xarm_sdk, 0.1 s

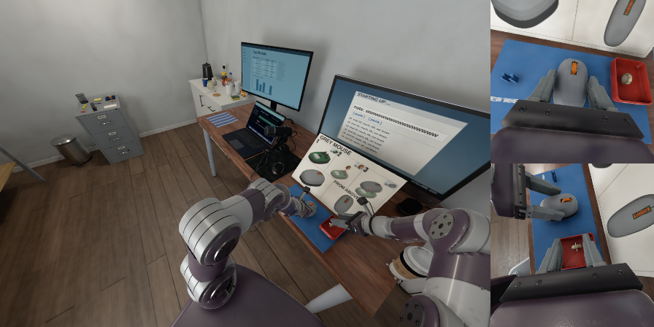R 540 -89 89, 27 61 -75, 91 -41 -1, 40. L 564 40 39, 69 -31 -65, -41 -91 0, 61. Base. Camera 12 46 757, 61 41 -68, 56 -83 0
right.set_servo_cartesian([539.7, -89.3, 88.8, -179.2, -41.8, 65.1])
right.set_gripper_position(359)
left.set_servo_cartesian([564.2, 40.3, 39.2, -179.9, -49.4, -24.3])
left.set_gripper_position(555)
base.move(0.0, 0.0, 0.0)

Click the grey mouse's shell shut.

right.set_servo_cartesian([539.5, -89.3, 88.9, -179.2, -41.8, 65.1])
left.set_servo_cartesian([564.2, 40.2, 39.4, -179.8, -49.4, -24.4])
left.set_gripper_position(496)
